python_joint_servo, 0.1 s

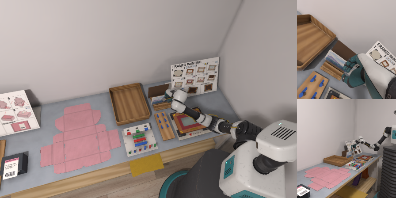R joints 14 29 107 -1 -96 52, 458 -450 161, 1 -2 -100, 60 -80 3, 12, tips 16 35 123, 23 63 125, 6 62 124, -9 40 64, -21 39 58. Torso joints 371. Base. Camera 385 362 1292, 15 -55 -82, -94 -34 6
arm.servo_j([0.241, 0.515, 1.873, -0.023, -1.676, 0.912])
arm.gripper.move(0.012)
arm.move_thumb(0.016, 0.035, 0.123)
arm.move_index(0.023, 0.063, 0.125)
arm.move_middle(0.006, 0.062, 0.124)
arm.move_ring(-0.009, 0.040, 0.064)
arm.move_little(-0.021, 0.039, 0.058)
torso.move(0.371)
base.move(0.000, 0.000, 0.000)

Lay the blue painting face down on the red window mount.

arm.servo_j([0.396, 0.534, 1.646, 0.029, -1.595, 0.845])
arm.gripper.move(0.014)
arm.move_thumb(0.015, 0.035, 0.123)
arm.move_index(0.023, 0.064, 0.125)
arm.move_ring(-0.010, 0.040, 0.065)
arm.move_little(-0.021, 0.039, 0.059)
